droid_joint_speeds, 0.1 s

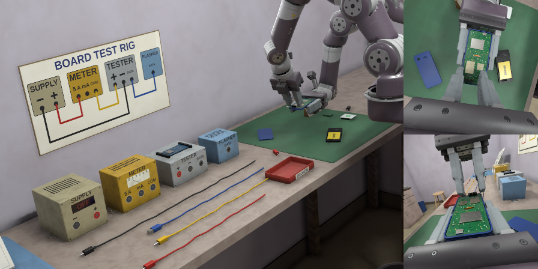R joints 4 62 36 71 -96 -91 -169, 433 8 100, -3 100 0, 100 3 0, 53. L joints -6 27 22 102 53 36 52, 438 42 136, 2 -48 -88, -100 -3 0, 28. Torso joints 717. Base. Camera -439 1610 686, 60 -72 -33, -79 -60 -12

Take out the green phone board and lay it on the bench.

[0.00, 0.00, 0.00, 0.00, 0.00, 0.00, 0.00, 0.54, 0.01, 0.01, 0.01, -0.01, 0.00, 0.00, -0.01, 0.99, 0.000, 0.000, 0.000, 0.00]
